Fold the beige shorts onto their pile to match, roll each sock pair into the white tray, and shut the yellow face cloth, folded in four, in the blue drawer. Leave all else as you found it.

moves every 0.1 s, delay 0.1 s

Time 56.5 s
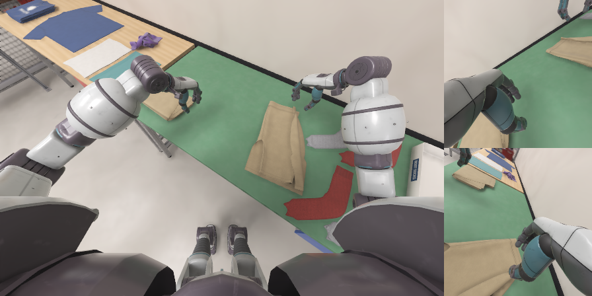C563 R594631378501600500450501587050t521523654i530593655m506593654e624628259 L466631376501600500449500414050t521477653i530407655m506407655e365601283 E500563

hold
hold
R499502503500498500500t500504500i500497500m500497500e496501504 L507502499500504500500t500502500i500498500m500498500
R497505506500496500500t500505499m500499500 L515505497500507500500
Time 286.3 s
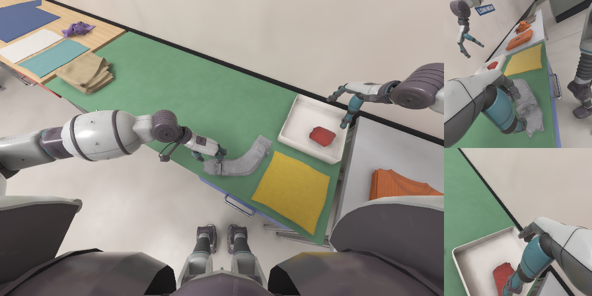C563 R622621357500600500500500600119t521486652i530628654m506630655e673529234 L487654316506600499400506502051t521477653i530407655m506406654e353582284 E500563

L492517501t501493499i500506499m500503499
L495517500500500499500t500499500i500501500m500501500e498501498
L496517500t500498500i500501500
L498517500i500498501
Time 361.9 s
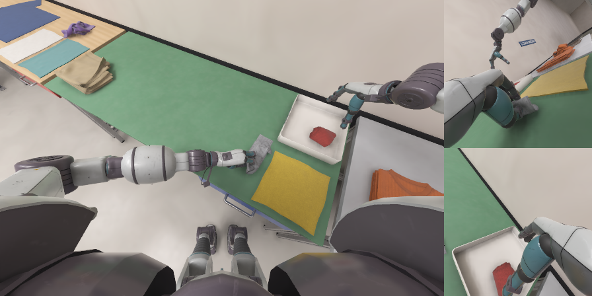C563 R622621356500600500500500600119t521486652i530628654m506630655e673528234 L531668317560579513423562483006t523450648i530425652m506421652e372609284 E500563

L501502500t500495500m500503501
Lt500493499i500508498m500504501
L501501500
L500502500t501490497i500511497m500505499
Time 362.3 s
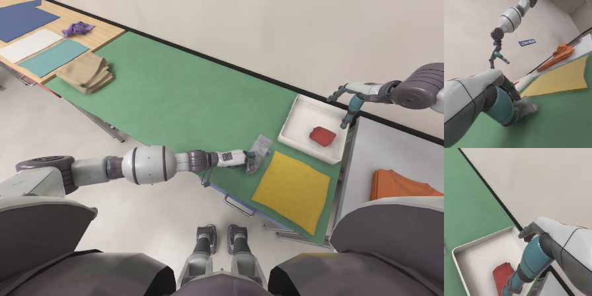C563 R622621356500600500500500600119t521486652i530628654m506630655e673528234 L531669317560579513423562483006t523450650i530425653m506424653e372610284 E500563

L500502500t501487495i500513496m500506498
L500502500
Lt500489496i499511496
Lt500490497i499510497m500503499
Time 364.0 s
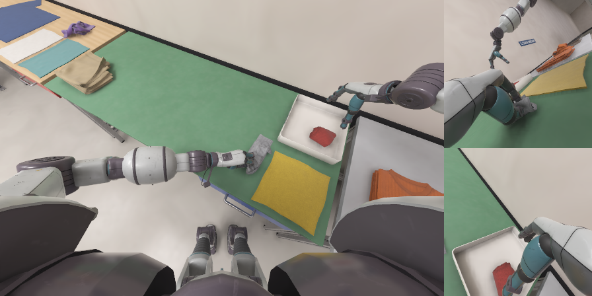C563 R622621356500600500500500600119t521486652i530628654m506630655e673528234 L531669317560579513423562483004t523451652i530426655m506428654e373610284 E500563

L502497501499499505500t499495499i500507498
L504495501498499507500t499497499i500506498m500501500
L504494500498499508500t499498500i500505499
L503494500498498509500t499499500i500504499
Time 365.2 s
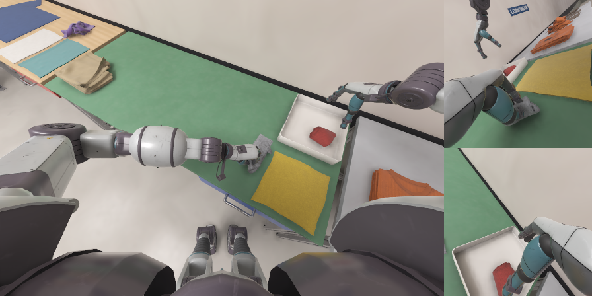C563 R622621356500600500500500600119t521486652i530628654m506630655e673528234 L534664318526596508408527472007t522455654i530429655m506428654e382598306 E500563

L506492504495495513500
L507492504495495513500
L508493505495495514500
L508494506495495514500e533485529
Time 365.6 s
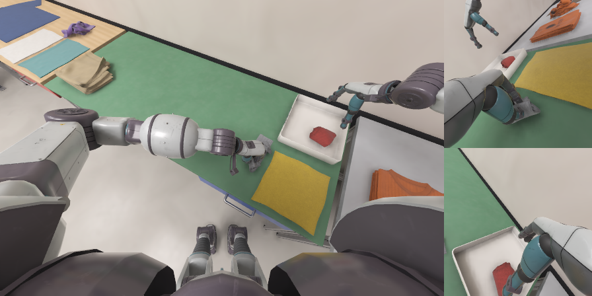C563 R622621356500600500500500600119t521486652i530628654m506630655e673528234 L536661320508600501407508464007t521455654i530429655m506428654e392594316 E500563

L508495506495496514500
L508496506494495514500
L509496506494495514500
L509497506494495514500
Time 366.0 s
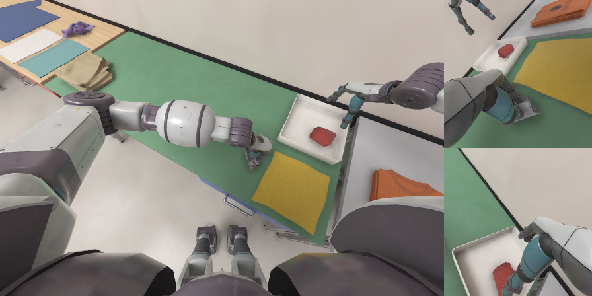C563 R622621356500600500500500600119t521486652i530628654m506630655e673528234 L539659322488599493410487458007t521455654i530429655m506428654e405589326 E500563

L509499507494495513500
L508500508494494512500
L508501508494494511500
L508501509493494511500
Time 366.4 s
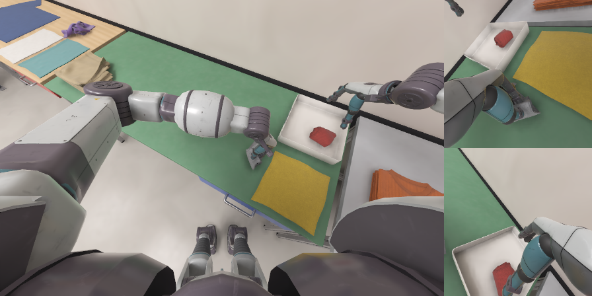C563 R622621356500600500500500600119t521486652i530628654m506630655e673528234 L541659324472594483418467453007t521455654i530429655m506428654e419585333 E500563

L508502508493494511500
L509501509493494511500
L509502509494494511500
L508502509494494510500
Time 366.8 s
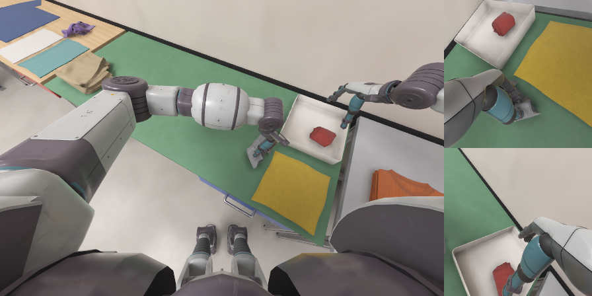C563 R622621356500600500500500600119t521486652i530628654m506630655e673528234 L544659327460586470429450451007t521455654i530429655m506428654e432584336 E500563

L507502509494494510500e527495504
L507502509494494509500e525495503
L507502510494495508500
L507506509495495507500
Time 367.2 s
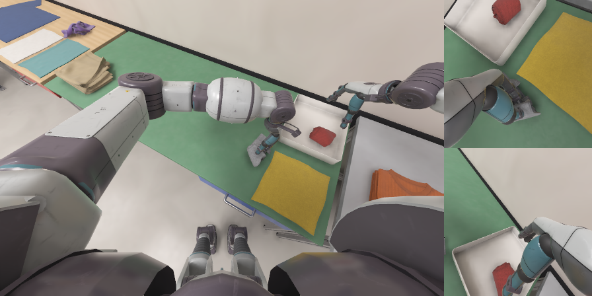C563 R622621356500600500500500600119t521486652i530628654m506630655e673528234 L547660330452577459441436450007t521455654i530429655m506428654e443582338 E500563

L506506509496495506500
L506507508496495505500
L505507509496496504500
L505508508496496504500
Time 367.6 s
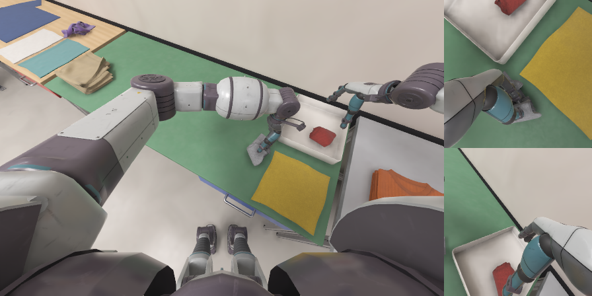C563 R622621356500600500500500600119t521486652i530628654m506630655e673528234 L549662333448569450450428452007t521455654i530429655m506428654e451583337 E500563

L505507508496496504500
L505507506496497504500
L504507507497497503500
L503505504499498502500
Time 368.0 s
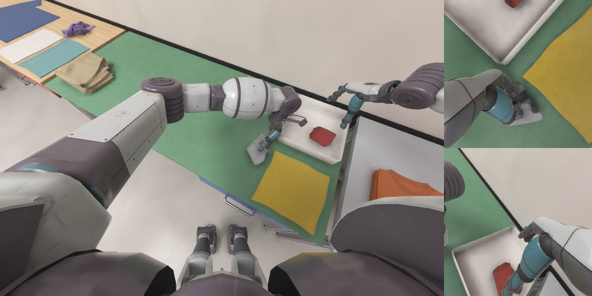C563 R622621356500600500500500600119t521486652i530628654m506630655e673528234 L551665336447563443457422454007t521455654i530429655m506428654e457585336 E500563

L501502502500499501500
hold
L499500500
hold
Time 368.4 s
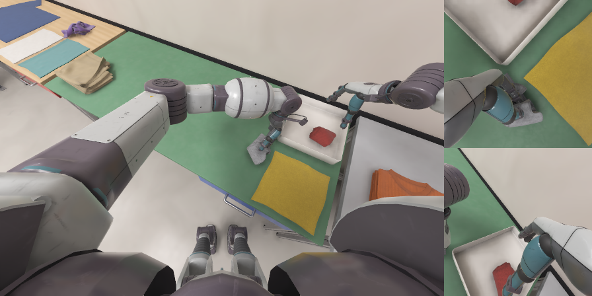C563 R622621356500600500500500600119t521486652i530628654m506630655e673528234 L552666337447562441459421454006t521455654i530429655m506428654e459586336 E500563

L501501502
L503501504
L505500505
L505500505e507504498
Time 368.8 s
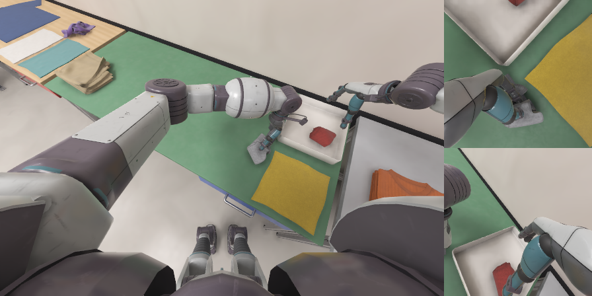C563 R622621356500600500500500600119t521486652i530628654m506630655e673528234 L552666338448562441459421454006t521455654i530429655m506428654e460586336 E500563

L504499504502500498500t500499500i500501500e500505498
L503500503505500495500
L502498503508500493500t500503500i500497500m500497500
L501499501508500493500t500499499i500500499m500501500
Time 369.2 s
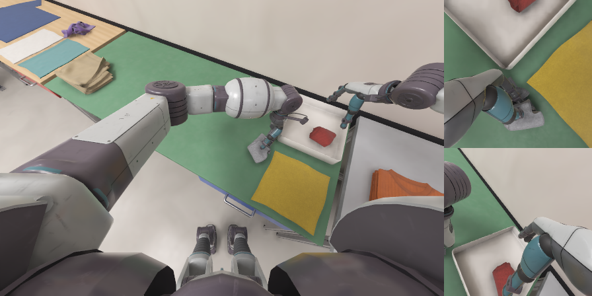C563 R622621356500600500500500600119t521486652i530628654m506630655e673528234 L554666340450567444456425450007t521456654i530429655m506428654e460587335 E500563

L501499501508500493500t501502499i500497499m500498500
L502499502508500492500t501500500i500499500m500501500
L502499502508500492500t501504500i500496500m500496500
L501500502508500493500t500501500i500499500m500499500
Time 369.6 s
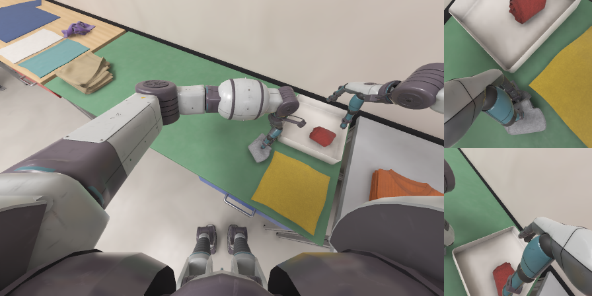C563 R622621356500600500500500600119t521486652i530628654m506630655e673528234 L555666341458578453448437442011t522458653i530426654m506427654e453587336 E500563

L501499502508500493500t500504500i500496500m500496500
L501499502508500493500t500501500i500499500m500499500
L502499501508500493500t500504500i500497500m500496500
L501500501508500493500t500501500i500500501m500499500
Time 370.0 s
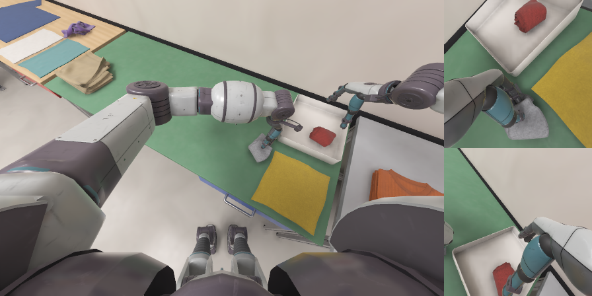C563 R622621356500600500500500600119t521486652i530628654m506630655e673528234 L556666343466586463442450435017t522461653i530423654m506423654e446587336 E500563

L502499501508500492500t500504500i500496500m500496500
L501500502508500492500t500501500i500499500m500499500
L501500501508500493500t500503500i500496500m500497500e486502498
L501500501508500493500t500501500i500499500m500499500
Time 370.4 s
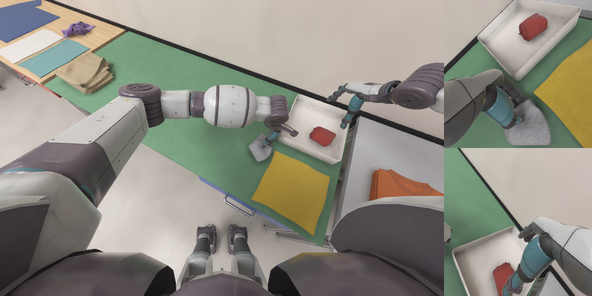C563 R622621356500600500500500600119t521486652i530628654m506630655e673528234 L557666344476593474438464430023t521464653i530420655m506420654e440589335 E500563

L502495502507500493500t500504500i500497500m500496500
L502489502505500494500t500506500i500494500m500494500
L501484502505500495500t500509500i500491500m500491500
L501482501506500495500t500501500i500498500m500498500
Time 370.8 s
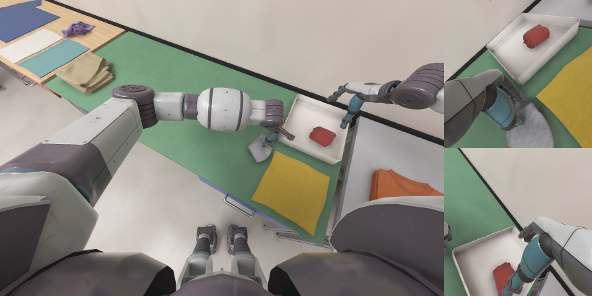C563 R622621356500600500500500600119t521486652i530628654m506630655e673528234 L559663345485597482435477428034t521469653i530415655m506415654e435589334 E500563

L500482499507500494500t500501500i499500500m501500500e487496500
L499483499508500493500t500503500i500498500m500498500e485497499
L497485498508502492500t500507500i500493500m500493500
L495487495508504491500t500510500i500490500m500490500
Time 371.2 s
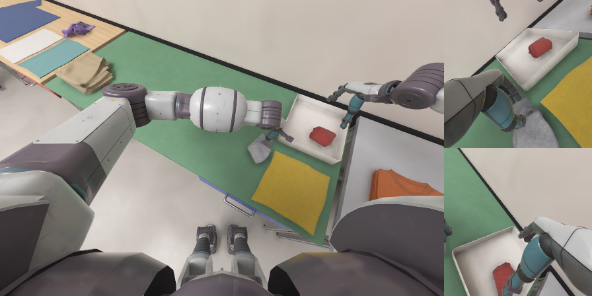C563 R622621356500600500500500600119t521486652i530628654m506630655e673528234 L559655345494600493433491426041t521473653i530411655m506411654e430588334 E500563

L492488492509504491500t500511500i500489500m500489500
L490489489509504491500t500510500i500490500m500490500
L488491486509504491500i500494500m500494500
L486492485508504491500
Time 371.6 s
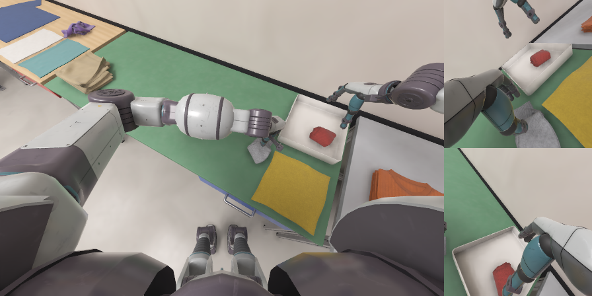C563 R622621356500600500500500600119t521486652i530628654m506630655e673528234 L556650342507600506429509430067t521485653i530398655m506398655e419590330 E500563

L485495483508504491500
L484496483507504492500e470510483
L485499483506503493500e474509483
L487499486505502494500
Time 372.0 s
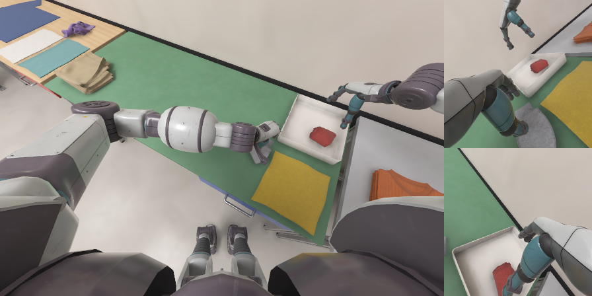C563 R622621356500600500500500600119t521486652i530628654m506630655e673528234 L550647335519597516427525436070t521487653i530397655m506397655e407594323 E500563

L492500490504502496500
L496501496
hold
hold
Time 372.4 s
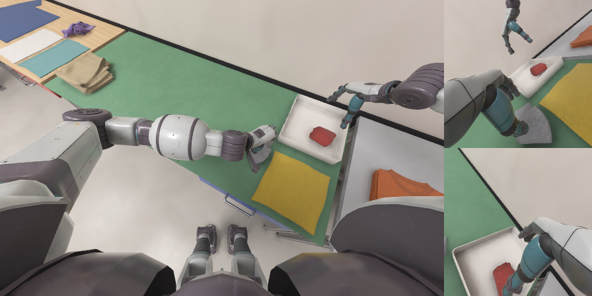C563 R622621356500600500500500600119t521486652i530628654m506630655e673528234 L548647332524595520427532439070t521487653i530397655m506397655e400597318 E500563

hold
hold
L497501498501500499500t500502500i500498500m500499500
L494501497502501497500t500504500i500496500m500496500
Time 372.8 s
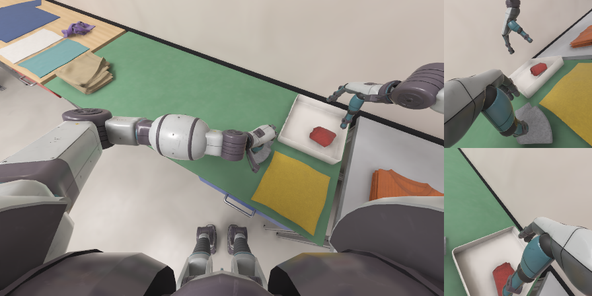C563 R622621356500600500500500600119t521486652i530628654m506630655e673528234 L548647333524595520427532439070t521487653i530397655m506397655e400597318 E500563

L491503496503502496500
L491503496504502495500
L492506496504502494500
L493507497505502493500
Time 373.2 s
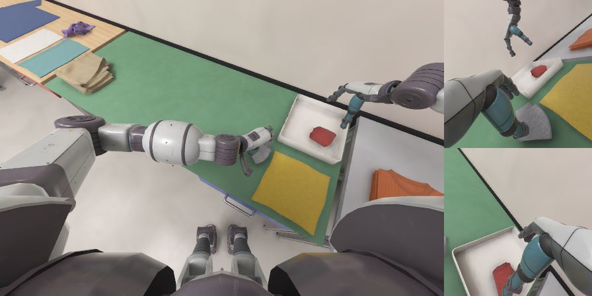C563 R622621356500600500500500600119t521486652i530628654m506630655e673528234 L544648331530592524428539442077t521490653i530393655m506393654e394600313 E500563

L494510497505502493500
L495512497505502493500
L496514498505503493500e487515476
L497515499506503492500e489516475
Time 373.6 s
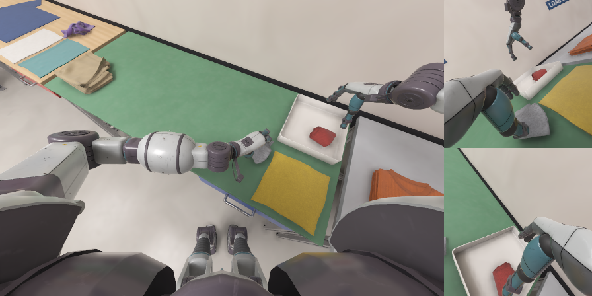C563 R622621356500600500500500600119t521486652i530628654m506630655e673528234 L542652330540587529430549448077t521491653i530393655m506393654e388606304 E500563

L498515500506502492500e491519472
L498516499505502493500e494521471
L500516499503502495500e498519476
L502517501502501497500
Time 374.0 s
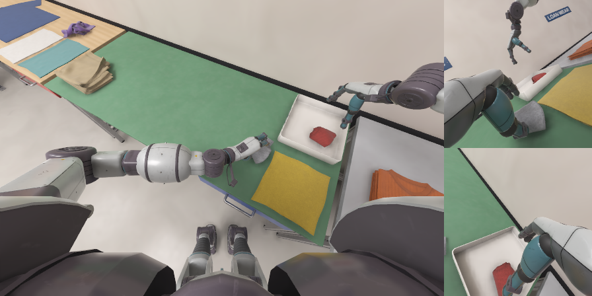C563 R622621356500600500500500600119t521486652i530628654m506630655e673528234 L542658330549580534434560454077t521491653i530393655m506393654e384612293 E500563

L505516504
L507515505501500499500t500498500i500501500m500502500
L506511504t500497500m500501500
Lt501490500i500506500m500503500
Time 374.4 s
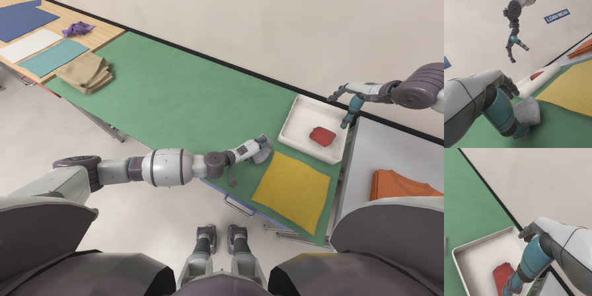C563 R622621356500600500500500600119t521486652i530628654m506630655e673528234 L544665331551579534435562456076t521490653i530394655m506394655e386618288 E500563

L500503501t500499500i500502500
L500503500t500498500i500504500m500505500
L500502500t500498500i500504500m500505500
L500502500t500497500i500505500m500505500
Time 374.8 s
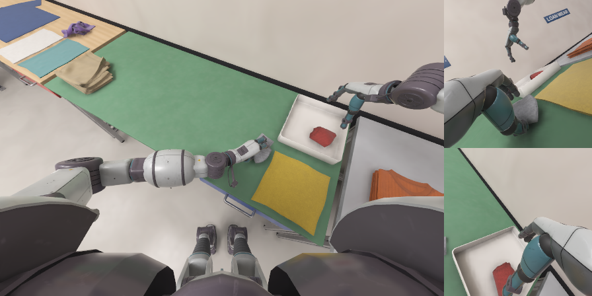C563 R622621356500600500500500600119t521486652i530628654m506630655e673528234 L545666332551579535435562456066t522484653i530398655m506398655e387620287 E500563

L501503500t500497500i500505500m500505500
Lt500495500i500504500m500503500
L501502500t501484498i500511499m500506499
L500502501t501480497i500514498m500508499
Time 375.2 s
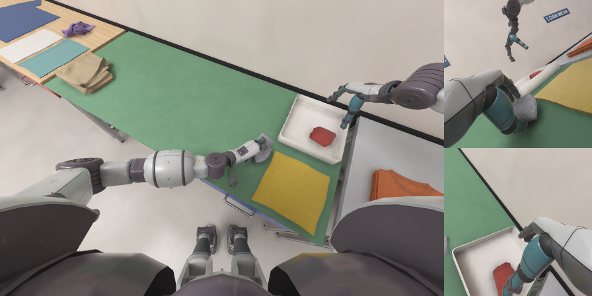C563 R622621356500600500500500600119t521486652i530628654m506630655e673528234 L545666332551579535435562456054t522478653i530404655m506403655e387620287 E500563

L500502501t502473493i500518496m500511497
L500502500t502474492i500519495m500513497
L501502500t501482495i500514497m500511498
L501502500t500491498m500508500
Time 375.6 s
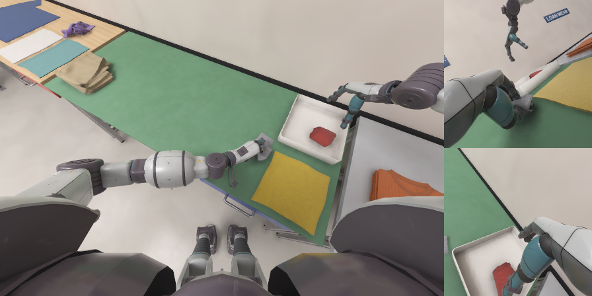C563 R622621356500600500500500600119t521486652i530628654m506630655e673528234 L545667332551579535435562456011t523451648i530423651m506417652e387621286 E500563

Lt500493498
L500502500t500494499i500508499m500505500
L500502501t500496500i500507499
L500502501t500493498i499508498m500505499
